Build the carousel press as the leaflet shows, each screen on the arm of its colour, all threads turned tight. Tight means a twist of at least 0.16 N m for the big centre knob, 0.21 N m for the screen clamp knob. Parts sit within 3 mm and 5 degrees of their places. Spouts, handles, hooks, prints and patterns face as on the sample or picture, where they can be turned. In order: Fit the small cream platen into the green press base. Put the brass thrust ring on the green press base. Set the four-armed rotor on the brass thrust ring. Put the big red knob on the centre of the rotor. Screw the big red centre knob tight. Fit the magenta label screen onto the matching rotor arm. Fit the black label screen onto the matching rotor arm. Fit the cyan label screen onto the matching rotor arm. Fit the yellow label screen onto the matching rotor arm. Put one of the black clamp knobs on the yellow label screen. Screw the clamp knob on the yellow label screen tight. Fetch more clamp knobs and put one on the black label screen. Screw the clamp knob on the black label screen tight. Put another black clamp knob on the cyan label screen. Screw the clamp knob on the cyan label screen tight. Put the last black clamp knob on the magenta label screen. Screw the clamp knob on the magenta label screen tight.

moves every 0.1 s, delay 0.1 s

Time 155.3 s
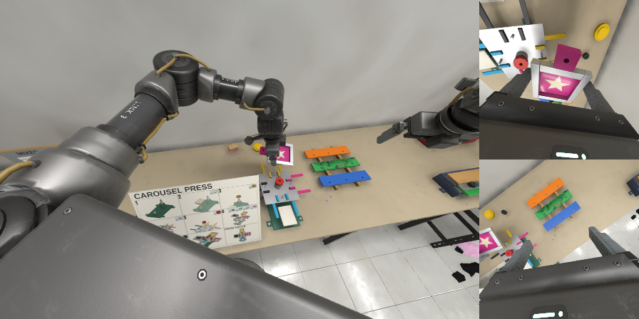C552 R614586328519589541596491475110e634511251 L540632356527594522506475597099e465552346 E520552

L556503471485488493500e542519484
L552504473486489493500e537518484
L541511478489491495500
L528519484492494496500
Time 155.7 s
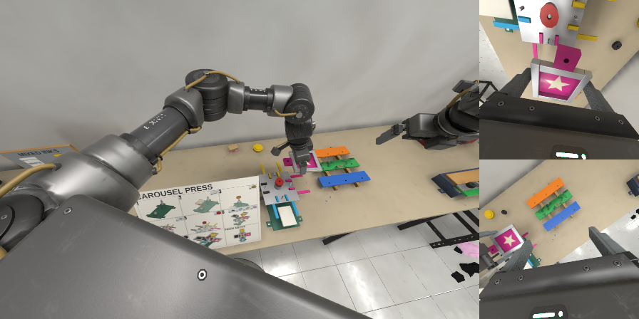C552 R614586328519589541596491475110e634512251 L562633345533594508489495599099e481558340 E520552

L515526492
L505534497499499499500
L500536500
L499536500
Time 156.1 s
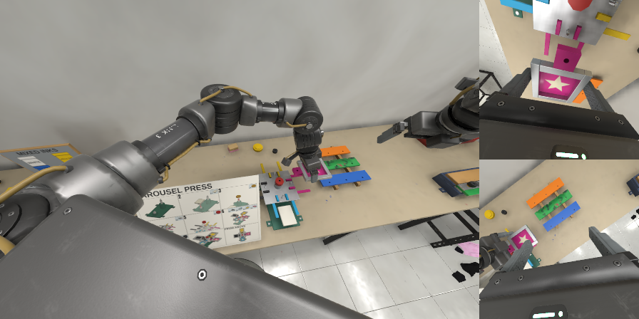C552 R614585328519589541596491475110e634511251 L568644342535594505485501599099e485567337 E520552

L500530500
L500522500500500500500
L499513500
hold
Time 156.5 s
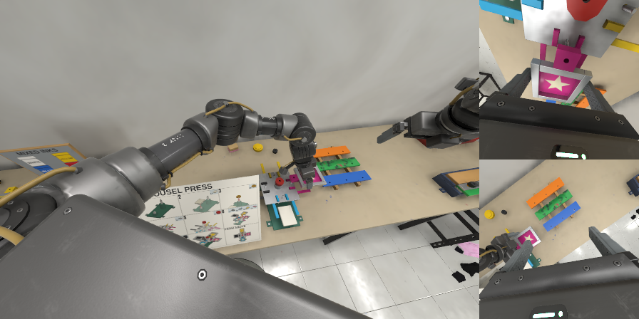C552 R614585328519589541596491475110e634511251 L568655342535594505485501599099e485573335 E520552

hold
hold
hold
hold
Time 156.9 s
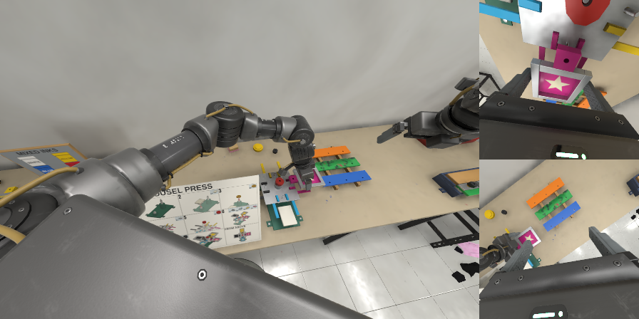C552 R614585328519589541596491475110e634511251 L568656342535594505485501599099e485574335 E520552

hold
L500501500
L499502499
L499504499
L499506500
L500507500
